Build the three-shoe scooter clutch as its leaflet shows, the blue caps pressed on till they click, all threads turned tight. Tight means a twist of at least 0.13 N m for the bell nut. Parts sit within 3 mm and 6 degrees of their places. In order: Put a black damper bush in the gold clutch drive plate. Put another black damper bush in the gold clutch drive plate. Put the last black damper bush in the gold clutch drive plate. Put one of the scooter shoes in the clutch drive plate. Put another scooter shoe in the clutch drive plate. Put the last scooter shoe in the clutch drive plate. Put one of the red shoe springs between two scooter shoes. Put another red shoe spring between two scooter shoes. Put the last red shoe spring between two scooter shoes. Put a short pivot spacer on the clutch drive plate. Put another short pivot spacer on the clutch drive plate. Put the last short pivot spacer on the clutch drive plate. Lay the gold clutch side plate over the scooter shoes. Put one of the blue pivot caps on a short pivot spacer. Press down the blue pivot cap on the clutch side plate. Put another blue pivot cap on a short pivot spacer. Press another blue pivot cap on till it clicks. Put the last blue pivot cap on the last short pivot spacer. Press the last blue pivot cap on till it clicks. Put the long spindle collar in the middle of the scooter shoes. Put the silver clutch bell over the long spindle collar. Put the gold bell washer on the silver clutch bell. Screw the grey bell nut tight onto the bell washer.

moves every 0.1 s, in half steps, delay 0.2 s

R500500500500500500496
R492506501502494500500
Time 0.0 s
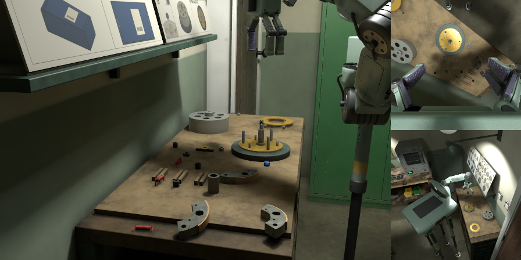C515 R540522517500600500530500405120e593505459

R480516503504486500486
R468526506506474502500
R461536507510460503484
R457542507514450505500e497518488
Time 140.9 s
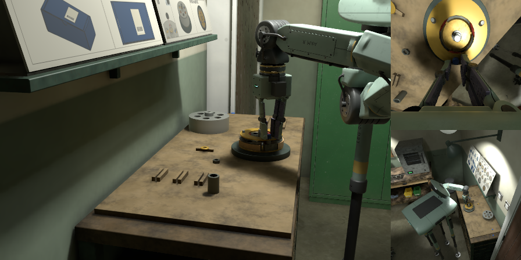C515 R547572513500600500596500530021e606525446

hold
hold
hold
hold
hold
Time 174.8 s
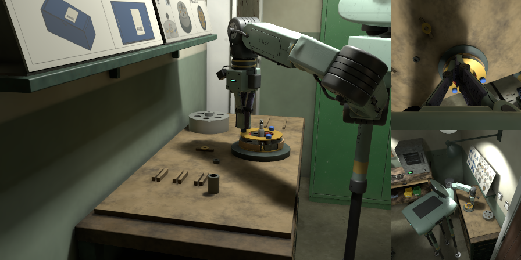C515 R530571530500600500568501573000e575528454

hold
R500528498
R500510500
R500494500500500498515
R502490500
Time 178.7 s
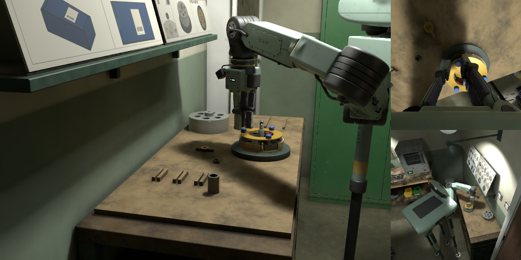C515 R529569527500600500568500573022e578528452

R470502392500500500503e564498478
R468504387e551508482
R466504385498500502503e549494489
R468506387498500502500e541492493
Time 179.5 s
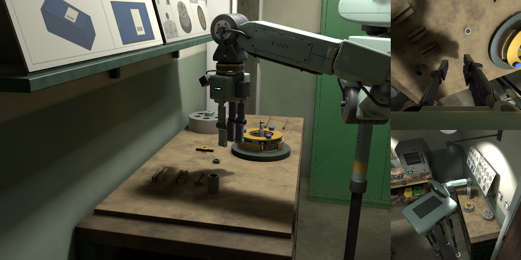C515 R517569482501600500568499573035e596530446

R472512408498500502503e504486504
R479514434e506480506
R487514461e504492502
R493512485
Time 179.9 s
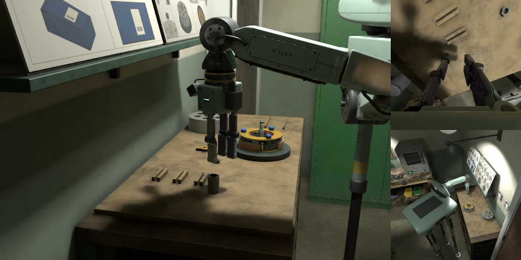C515 R510571461501600500568499573038e597530446

R496508496
hold
hold
hold
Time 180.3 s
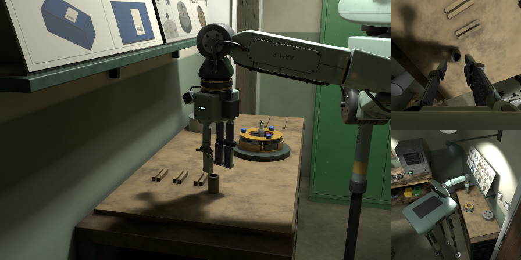C515 R509573458500600500568500573038e597530445

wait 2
R500508500
R502518502
R502526500
R500528500
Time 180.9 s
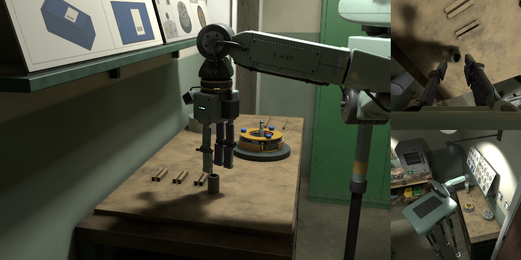C515 R509574458500600499568500573038e597531445

R500524500
R500518502
hold
R500502500
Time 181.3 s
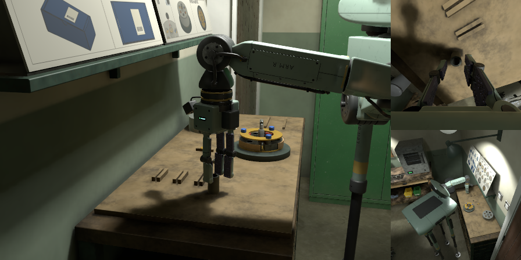C515 R509579458500600500568500573038e597533444

R500500498500500500477
hold
R500500500
hold
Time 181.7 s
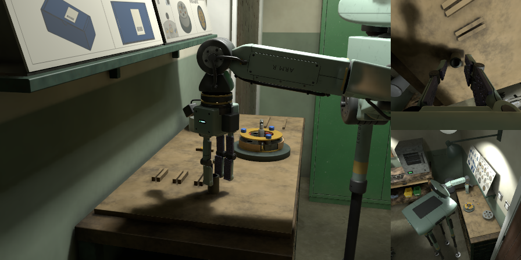C515 R509580458500600500568500573036e597534444

hold
hold
hold
hold
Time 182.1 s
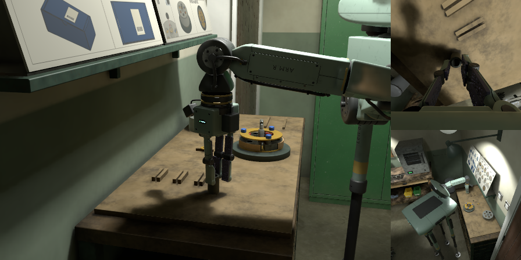C515 R509580458500600500568500573024e597534444

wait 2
R503484508
R509470519
R521460540
R534458563
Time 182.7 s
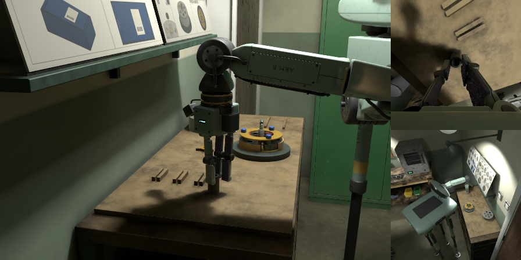C515 R510578459500600500568500573023e598532445

R540462579
R546466589
R548470592
R549468594
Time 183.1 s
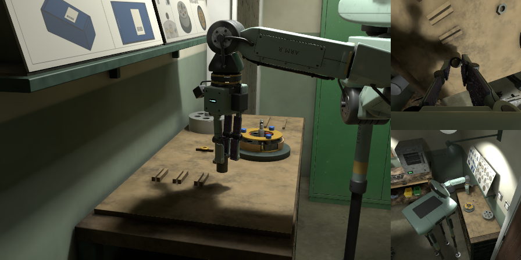C515 R517570472500600499568501573023e602526446

R547468594
R549468596
R549468594
R549468596
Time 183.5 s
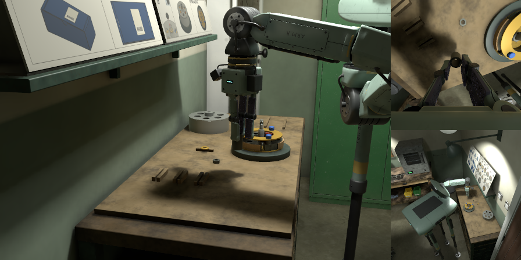C515 R527563492500600499568501573023e604520448

R547470594e475490508
R546470591e467494508
R544476585e473484512
R539482573e471486512
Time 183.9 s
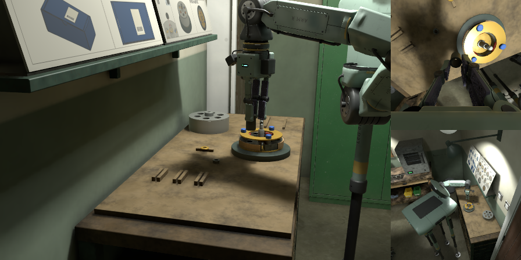C515 R537557511500600499568501573023e600516451

R525494548e470504504
R512504527e472516496
R505508512e484512495
R502504504
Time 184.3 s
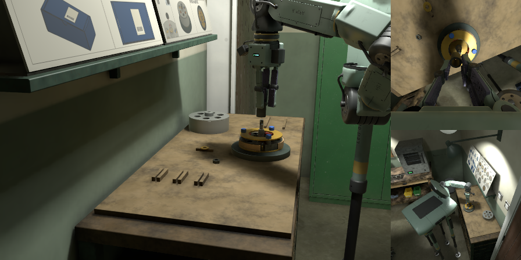C515 R544554524500600499568501573023e595515453

hold
hold
R500500500
hold
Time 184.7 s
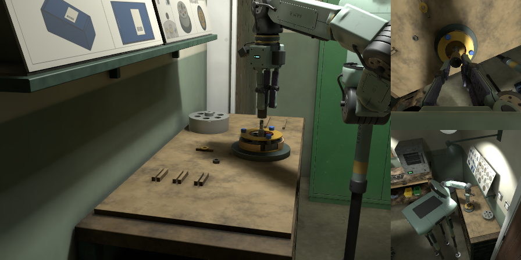C515 R544555525500600500568500573023e594516452

hold
R500502500
R500506500
R500512500
R500518500
R500526500
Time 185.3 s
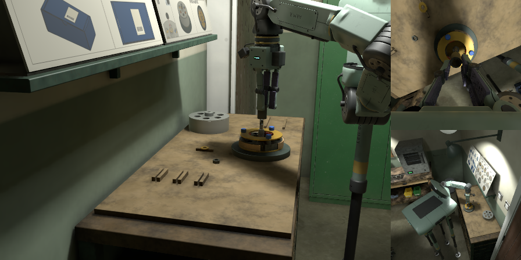C515 R544556525500600499568500573023e594516452

R500532500
R500532500
R500528500
R500528500
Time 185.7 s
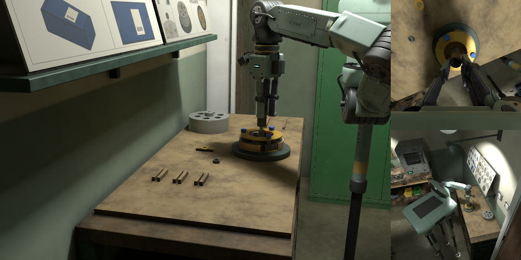C515 R544563525500600499568500573023e594518451

R500530500
R500532500
R500530500
R500522500
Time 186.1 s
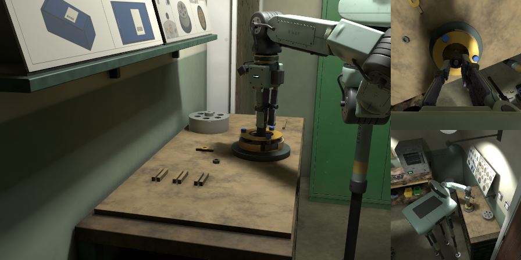C515 R544569525500600500568500573023e593521450

R500516500
hold
hold
hold
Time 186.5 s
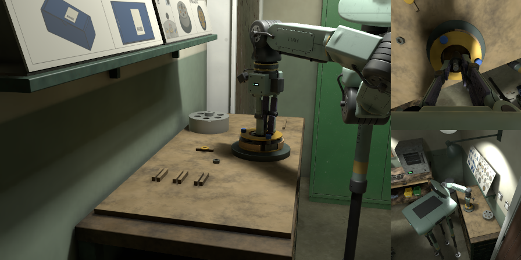C515 R544573525500600500568500573023e593522449

R500500500500500500510
R500500500500500500507
hold
hold
hold
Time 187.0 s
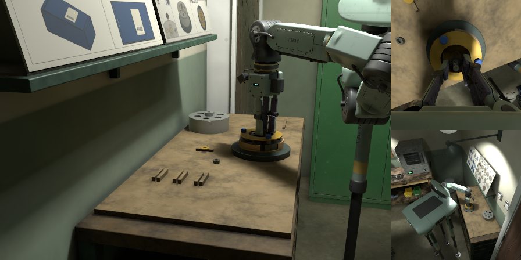C515 R544573525500600500568500573030e593522449

hold
R495484508502498502500
R489470519
R477466540504496506500e453498515
R464474562507492511503e432502521
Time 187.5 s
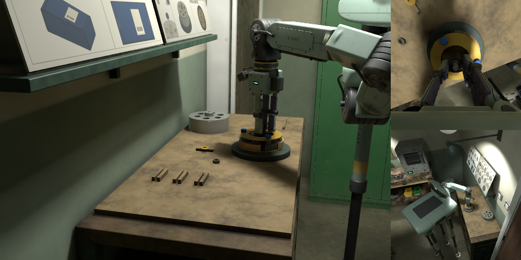C515 R543570526499600500567500574030e592520450

R452488581511488513500e416508528
R447498592511486515505e405512537
R445504600513486517500e397526543
R443504600513486519500e408518548
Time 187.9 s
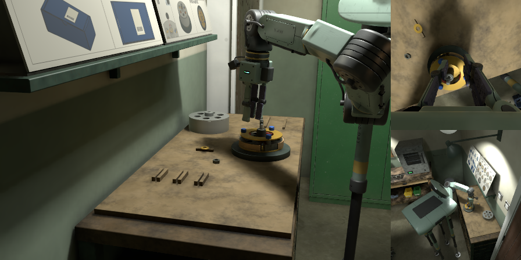C515 R535566542491599506562501579036e575522456

R443504598513486519500e410520554
R445506598513486519504e422510559
R443506598513486519500e425512563
R445504596513488517500e429516567
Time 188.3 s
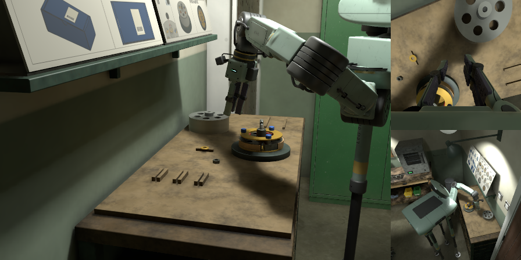C515 R521567565476596513552501585040e556525468

R450504589509490513500e439508566
R454504577507494511500e456496561
R466502558
R477502536
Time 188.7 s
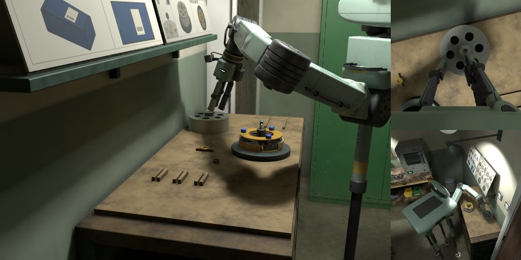C515 R512568581468593517547500588039e544526482

R489502517
R495500508
hold
hold
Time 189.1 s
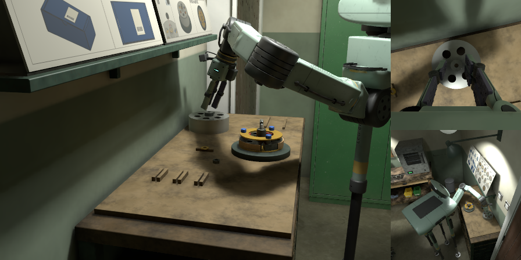C515 R509568586467593517547500588040e541525487

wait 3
R500506500
R500514500
R500518500
R500520500
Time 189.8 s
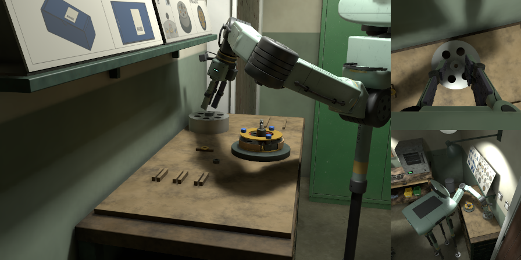C515 R509569586467593518547500588039e541526487

R500516500
R500512500
hold
hold
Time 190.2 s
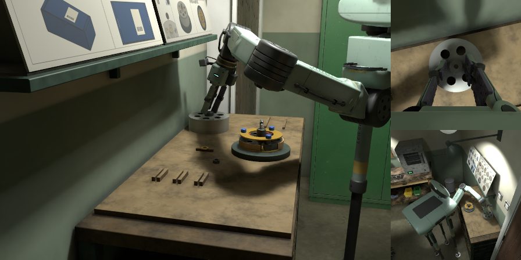C515 R509573586467593518547500588040e540527486

R500500500500500500479
hold
hold
hold
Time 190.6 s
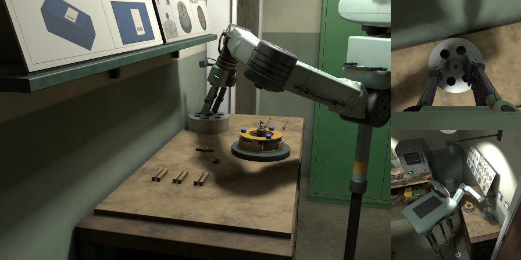C515 R509573586467593518547500588033e540527486

hold
hold
hold
hold
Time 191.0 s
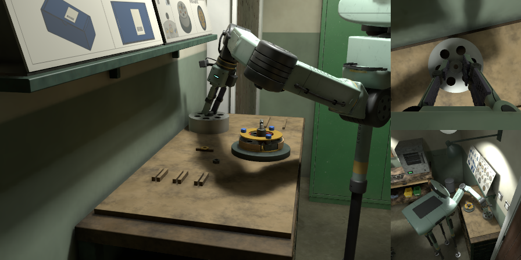C515 R509573586467593518547500588029e540527486

R510500497
R525500494
R541500489
R551500488
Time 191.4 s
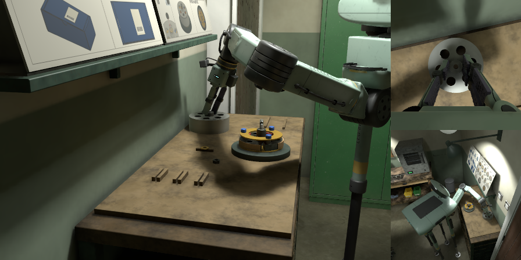C515 R511573586466592518546500589029e541527486

R557502486
R559502486
R559502488
R557502490
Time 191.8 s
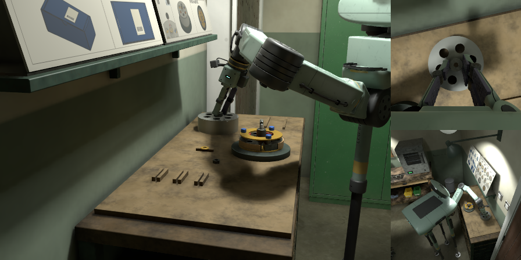C515 R520573583466592518546500589028e544525482

R549502489
R533500490
R522502496
hold
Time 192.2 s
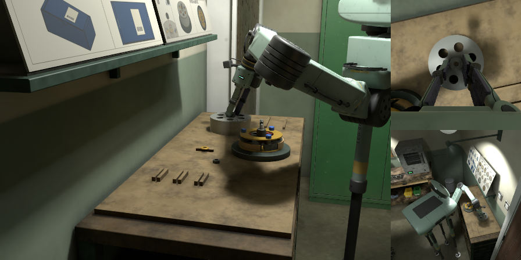C515 R530573581467593518547500588028e546524480

hold
R502500498
R502500498498500500510
R502500498498500500506
hold
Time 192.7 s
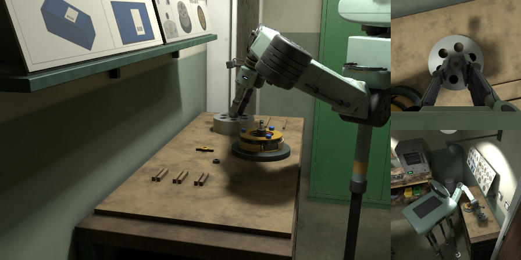C515 R531573581467593518547500589028e546524480

hold
hold
hold
R500486502498500496500e491506507
R500474502495500490503e483512515
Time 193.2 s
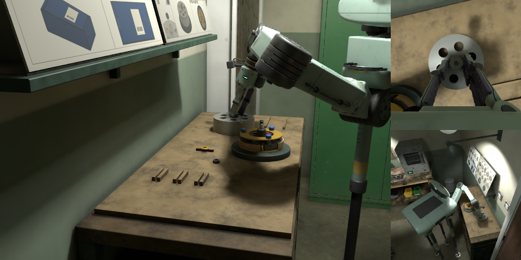C515 R531573581467593517547500588034e546524480

R500468502489500479500e478504529
R500472500484500469506
R500482500481500463500
R500494500481500463500
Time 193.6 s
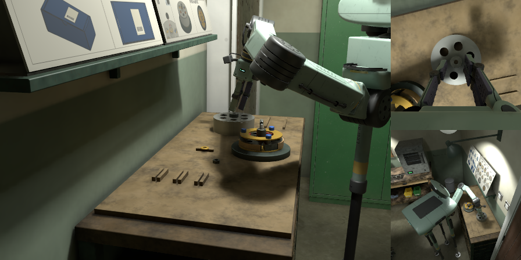C515 R531567581480597511547500588040e542524485

R500502500486500475500
R500508500493500487500
R502508500496500496500
R500506500
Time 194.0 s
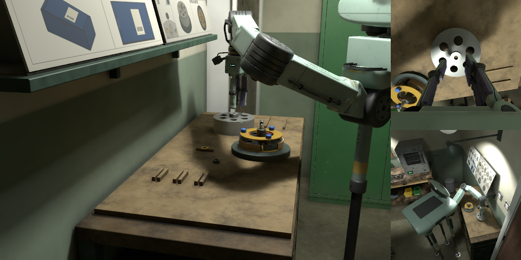C515 R531567581499600500547500588040e539524492

hold
hold
hold
hold
hold
